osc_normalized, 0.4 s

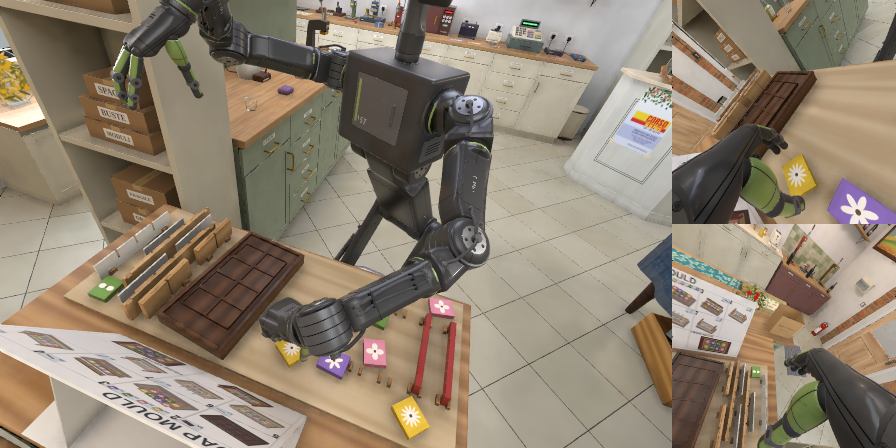R 579 -106 420, 0 0 -100, 100 0 0, 96, tips 15 -12 123, 21 106 124, 4 106 125, -13 107 122, -28 104 102. L 554 252 57, 0 0 -100, 7 100 0, 70, tips 15 -4 125, 23 -89 126, 6 -89 125, -10 -40 66, -22 -39 59. Base. Camera 763 527 647, -56 -53 -64, -74 67 10

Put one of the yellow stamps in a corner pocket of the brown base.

[0.000, 0.000, 0.000, 0.000, 0.000, 0.000, -1.00, 0.000, 0.000, 0.000, 0.000, 0.000, 0.000, 0.000, 0.000, 0.000, 0.000, 0.000, 0.000, 0.000, 0.000, 0.000, 0.001, 0.009, -0.139, -0.005, -0.011, -0.013, -0.47, 0.000, 0.000, 0.000, 0.000, 0.000, 0.000, 0.000, 0.000, 0.000, 0.000, 0.000, 0.000, 0.000, 0.000, 0.000, 0.000, 0.000, 0.000]
